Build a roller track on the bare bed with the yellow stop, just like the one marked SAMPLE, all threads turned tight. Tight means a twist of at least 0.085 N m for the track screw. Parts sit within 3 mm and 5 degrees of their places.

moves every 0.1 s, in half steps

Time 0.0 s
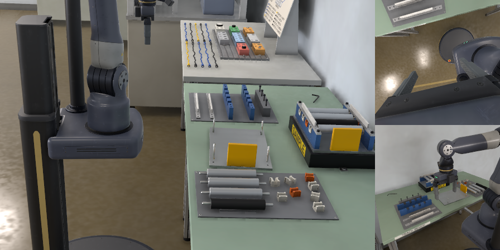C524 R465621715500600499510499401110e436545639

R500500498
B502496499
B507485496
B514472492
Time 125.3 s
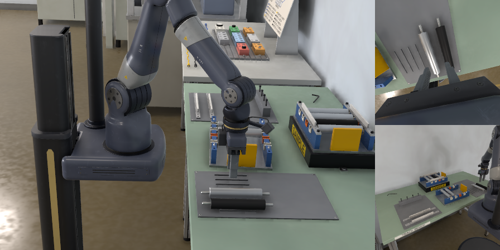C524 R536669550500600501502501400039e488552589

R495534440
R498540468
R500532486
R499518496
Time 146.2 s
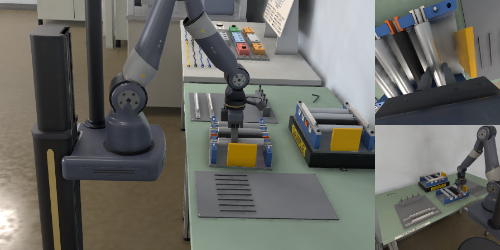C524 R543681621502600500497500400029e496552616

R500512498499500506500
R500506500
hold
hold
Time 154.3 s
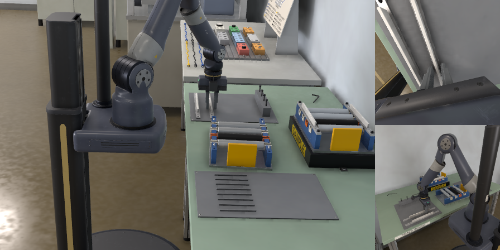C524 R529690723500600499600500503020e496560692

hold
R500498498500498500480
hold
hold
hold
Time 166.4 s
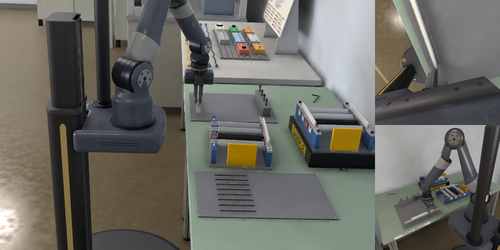C524 R516681721500600499600500503005e485554688

R504414465
R508420444
R514440418
R517464401500502500500
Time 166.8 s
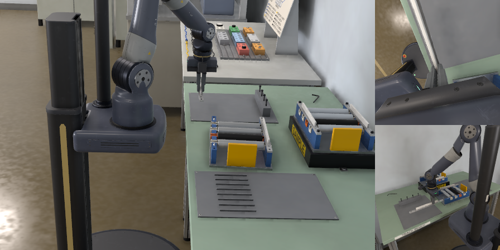C524 R518667708500600500600500503005e474547672

R518484395
R517496391498502500500
R517500391498504500500
R519500391
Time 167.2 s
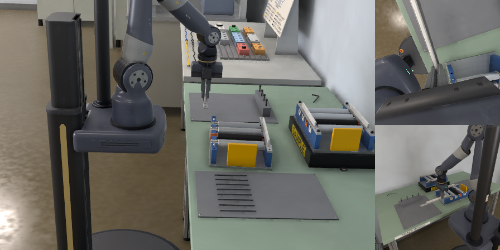C524 R521665685499600500600501500005e469545663

R519500391
R517502391498502498500
R517500389
R519500389498502500500
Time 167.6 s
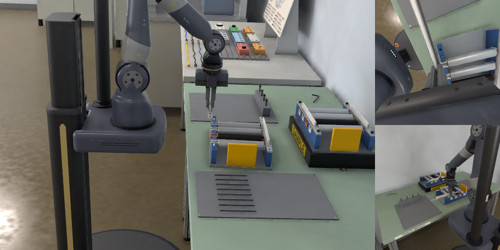C524 R525665662499600500600501499005e468545659

R519500391
R517502391498502500500
R517502393
R517504400500502500500
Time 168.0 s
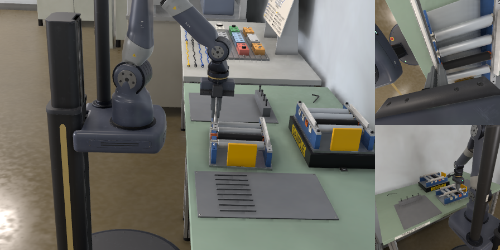C524 R528666640499600501600501498005e472546655

R514516418
R509528446498502500500
R505532471
R502528489
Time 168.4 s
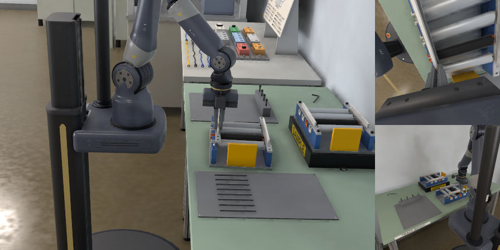C524 R530671630499600500600501497005e480547649

R500516498
hold
R500500500
hold
hold
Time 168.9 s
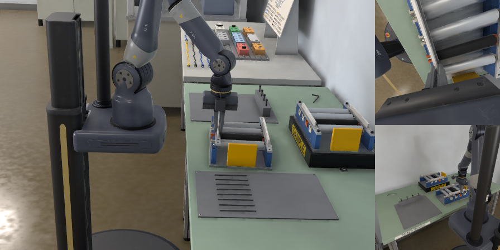C524 R530673630499600500600501497005e482548648

hold
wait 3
R494502501
R490506500
R487508498
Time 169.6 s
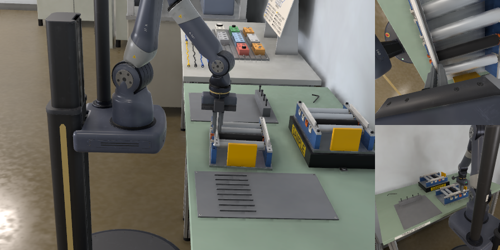C524 R529674630499600500600501497005e482548648

R487506498
R492502499
R496500501
R498504500
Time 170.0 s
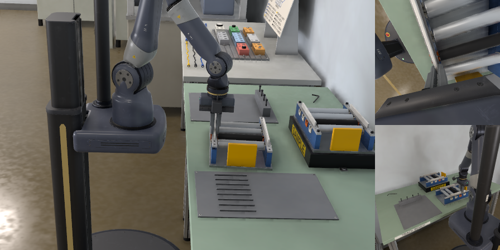C524 R527674629499600500600501497005e481548648

R500508500
R500512500
R500510500
R498506500
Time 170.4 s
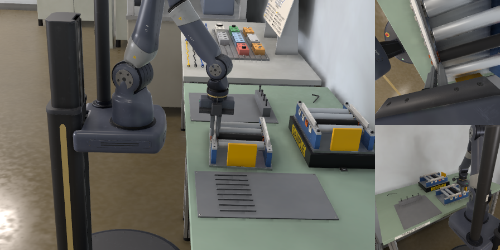C524 R527676629499600500600501497005e483549647

hold
hold
R500504500500500500515
hold
hold
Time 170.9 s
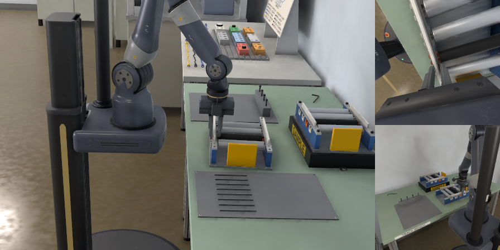C524 R527677630499600500600501497020e484549647

hold
hold
hold
R498486500
R500470500
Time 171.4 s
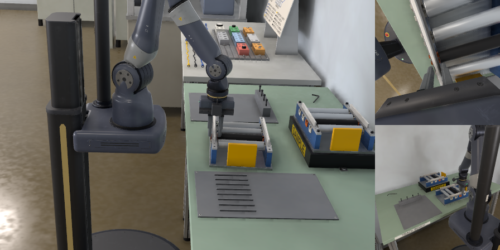C524 R527676630499600500600501497020e483548648

R503450508500502500500
R512438520500506500500
R529450546500512500500
R543472568500518500500
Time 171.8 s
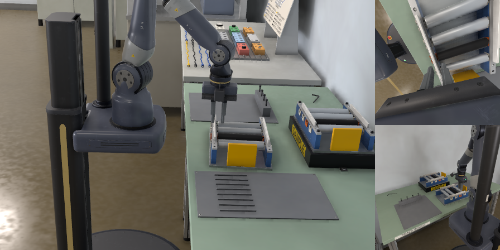C524 R530665634499600500600501492020e475546652

R552490584502522500500
R557498593502526500500
R560502597502526500500
R560502599502526500500
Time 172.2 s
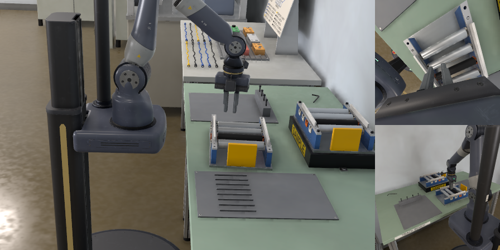C524 R543664653499600500597501474020e481547657

R558500597502526500500
R560500597502526500500
R560502597502526500500
R560502597500526500500
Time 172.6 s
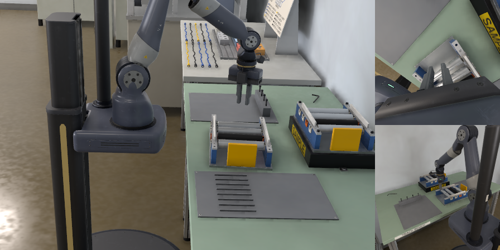C524 R556664674499600500590501456020e492551663

R558500597500526500500
R560500595502526500500
R559500593502526500500
R557502593502526500500
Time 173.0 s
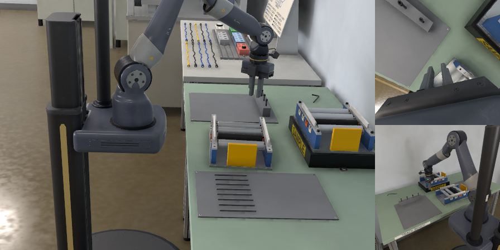C524 R569664695499600499580500439020e503558673

R557500593502524498500
R555502590502524498500
R543514571502520500500
R532526551500514500500
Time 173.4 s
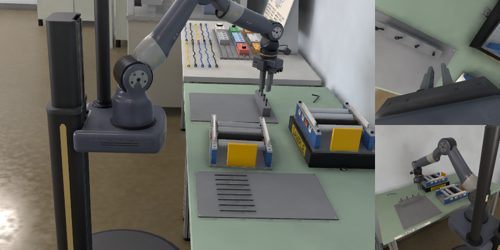C524 R581665713499600499568500427020e513567683

R517530527500508500500
R506528509
R500516500
R498504498502500498500
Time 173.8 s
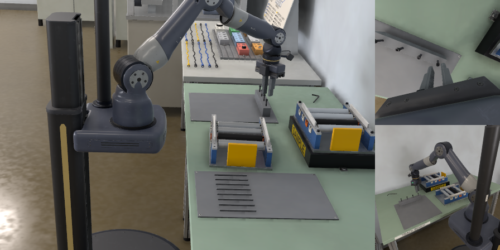C524 R583671717499600499565500424020e517572686

hold
hold
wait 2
R497498496
R497496494
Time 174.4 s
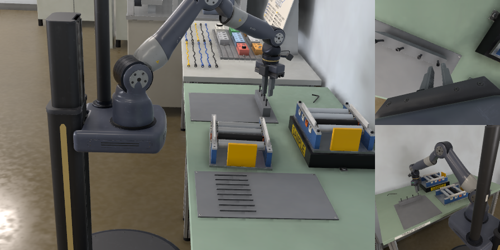C524 R583671717500600499565500424020e516571686

hold
hold
hold
R500514498
R500526498
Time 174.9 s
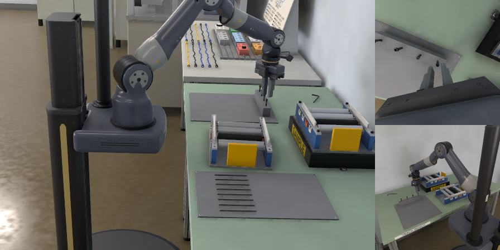C524 R583673717499600499565500424020e517572686

R500530498
R498524498
R498514498
hold
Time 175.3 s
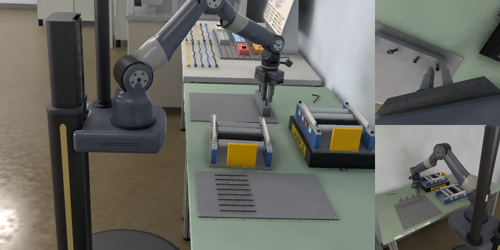C524 R583677717500600499565500424020e518574687

hold
R498498498500500500480
hold
hold
hold
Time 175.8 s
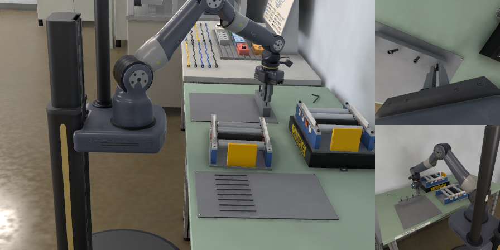C524 R583677717499600499565500424009e518574687

hold
hold
R498484498
R498468498
R500444498
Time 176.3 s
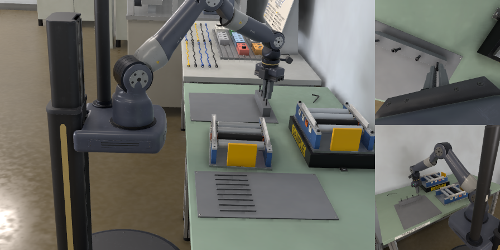C524 R583673717499600499565500424009e517572686

R499424494
R497410482500494500500
R494410467500486500500
R491430441500472500500
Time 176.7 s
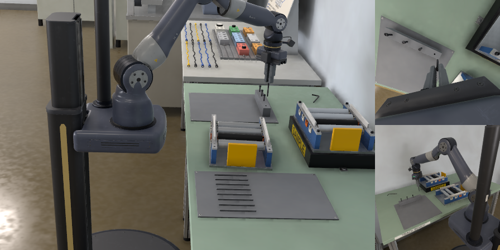C524 R583655712500600500571500429009e511566682

R489454419500462500500
R488476401500456500500
R487490395500452500500
R487498391498450500500
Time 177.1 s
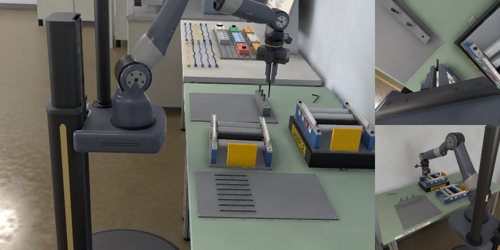C524 R580651691500600500590500457009e506559672

R487500391498448500500
R487500391498448500500
R487498391500450500500
R487498393500450500500
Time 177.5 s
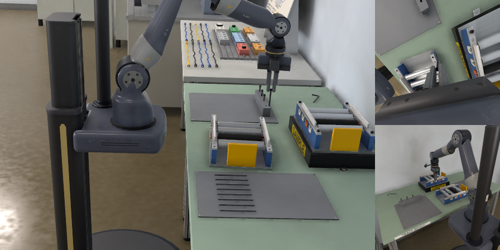C524 R577651668499600501600501494009e502556663

R487498391500450500500
R487498391498450500500
R487500391498448498500
R487500391498448498500
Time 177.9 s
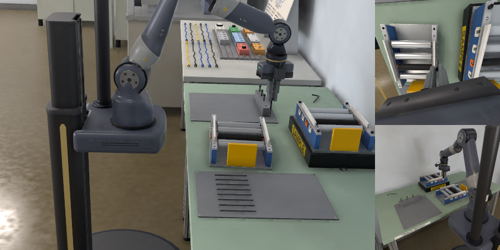C524 R574651645499600500595501531009e500555654

R487498393500450500500
R487498393500450500500
R487498393498450500500
R486500399498452500500
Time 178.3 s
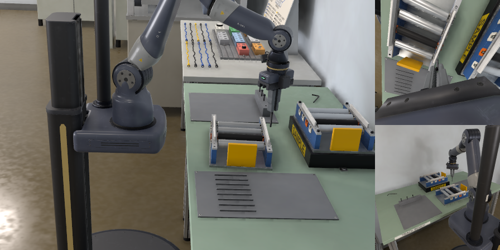C524 R572651622499600500577501564009e500555646

R487504407498456500500
R491514428500466500500
R494526452500476500500
R496530476
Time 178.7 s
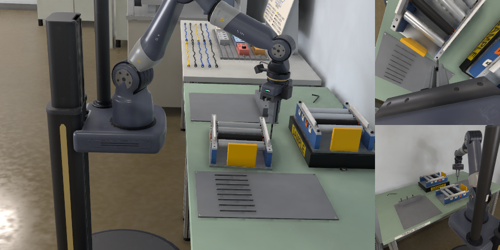C524 R570655608498600501561500579009e502558639

R497526492498496498500
R498516498
hold
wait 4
R500500502
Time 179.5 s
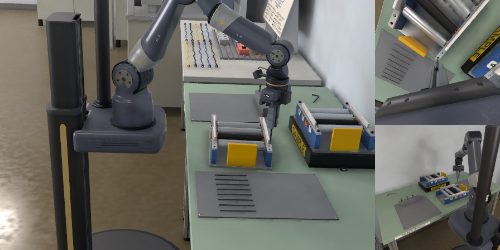C524 R570658608499600500560501580009e503559638

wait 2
R498498500
hold
R498500500
R498506500
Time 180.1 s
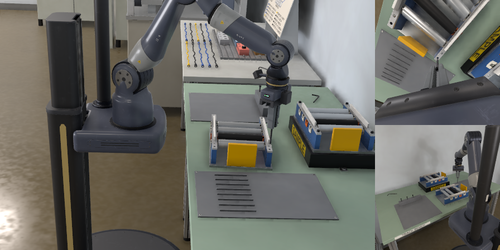C524 R570658608499600500560501580009e503559638

R498514500
R500518500
R500520500
R500518500
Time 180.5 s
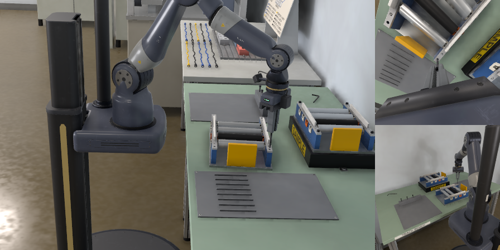C524 R570662608499600500560501580009e504560637

R498516500
R498512500
R498510500
hold
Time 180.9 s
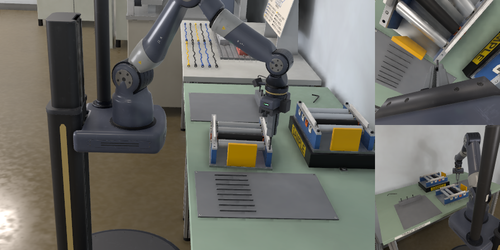C524 R570665608499600500560501580009e505561637

hold
hold
R498508500
R498518500
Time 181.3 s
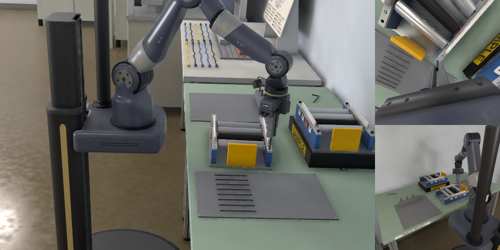C524 R570666608499600500560501580009e506561637

R500530500
R500538500
R498538500
R498532500
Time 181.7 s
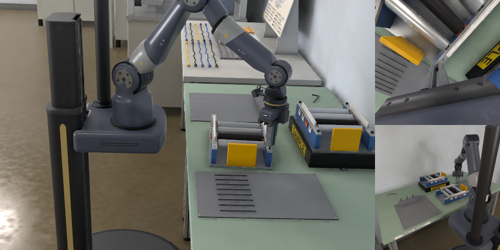C524 R570674608499600500560501580009e509564635

R498524500
R498514500
R498506500
hold
hold
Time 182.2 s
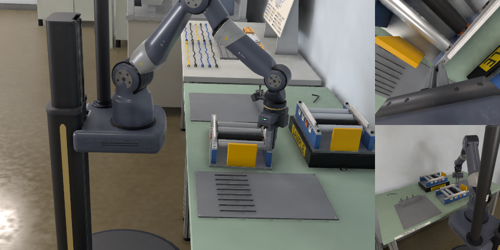C524 R570676608499600500560501580009e510565635

R498504500502532500500
R498504500502566500500
R498504500500592500500
R498504500500608500500
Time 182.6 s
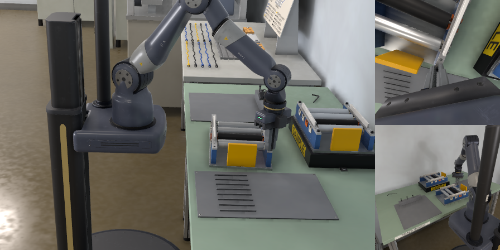C524 R570676608499600500587500549009e510565634

R498504500500616500500
R498504500500618500500
R498504500502618500500
R498504500502620500500
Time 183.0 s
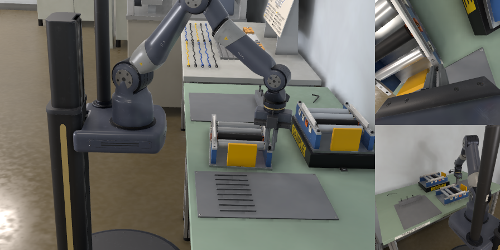C524 R570676608500600500594500465009e510565634

R498502500502620502500
R498502500500618502500
R498502500500618500500
R498502500500618500500
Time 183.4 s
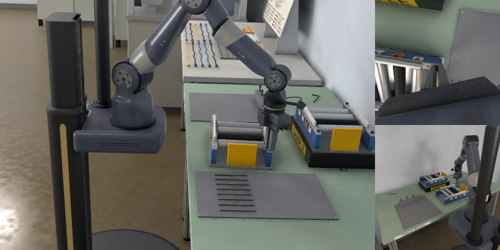C524 R570677608499600500533500405009e510565635

R498502500500618500500
R498502500500618500500
R498502500502618500500
R498502500502618500500
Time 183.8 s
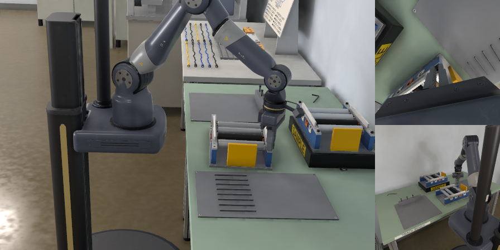C524 R570677608499600500449499414009e511565634

R498502500500618500500
R498502500500618500500
R498502500500618500500
R498502500500618500500
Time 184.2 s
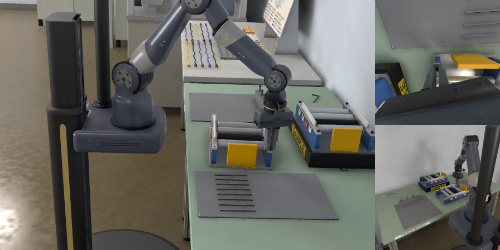C524 R570677608499600500401499484009e511565634

R498502502500618500500
R498502502500620500500
R498502502500620500500
R498502500500618500500
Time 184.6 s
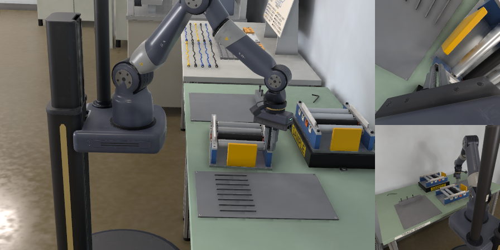C524 R570677608499600500425499566009e511565634

R498502500500618500500
R498502500500614500500
R498502500500600500500
R498502500500578500510
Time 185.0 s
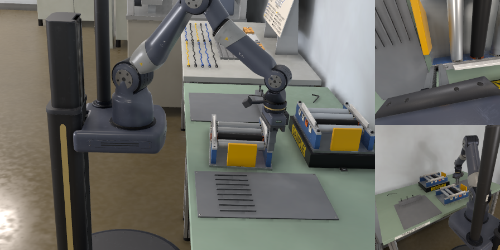C524 R570677608499600500497500600009e511565634

R500502500500516500507
R500500500500454500500
R498498500500412500500
R498496500500392500500
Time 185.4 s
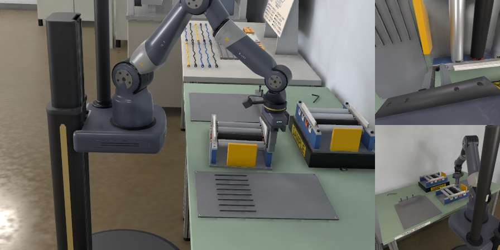C524 R570677608499600500476500597016e511565634

R498496500500384500500
R498494500500384500500
R498496500500382500500
R500498500502384500500
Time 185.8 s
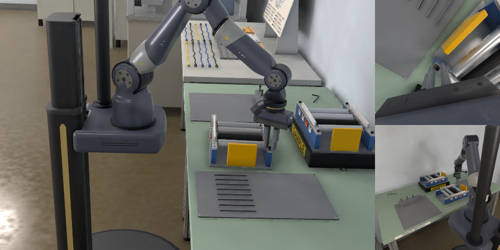C524 R570676608499600499411499545016e510565635

R500498500502382500500
R498498500500384500500
R498500500500384500500
R498500500500384500500
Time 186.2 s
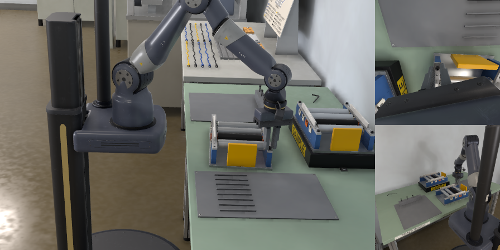C524 R570676608499600500408499460016e510565635

R498498500500384500500
R498498500500384500500
R500500500500384500500
R500500500500382500500
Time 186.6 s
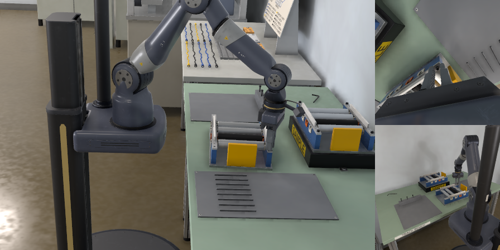C524 R570676608499600500471500404016e510565635

R498498500500382500500
R498498500500382500500
R498498500500382500500
R498500500500384500500
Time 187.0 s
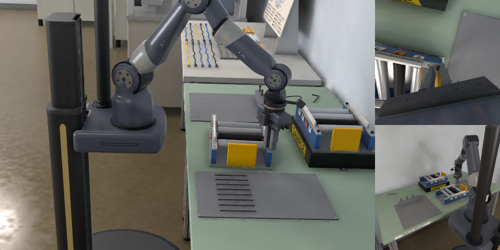C524 R570676608499600500556501417016e510565635

R498500500500384500500
R498500500500382500500
R500498500500384500500
R498498500500382500500
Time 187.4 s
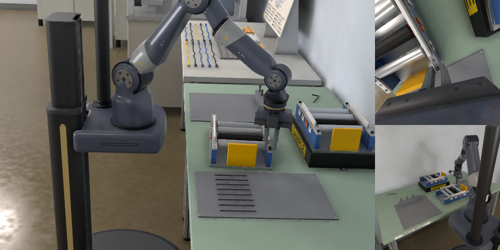C524 R570676608499600500600501490016e510565635

R498498500500384500500
R498498498500386500500
R498500498500398500500
R498500500500422500484
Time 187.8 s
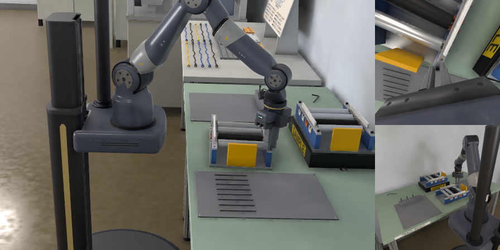C524 R570676608499600500575501567016e510565635

R498500500500456500500
R500498500
hold
hold
hold
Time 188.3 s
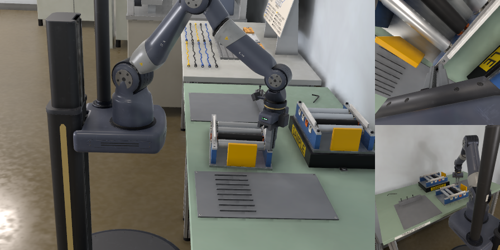C524 R570676608498600500560501580009e510565635

R500498500500530498500
R500498500500566498500
R500498500500592500500
R500498500502608500500
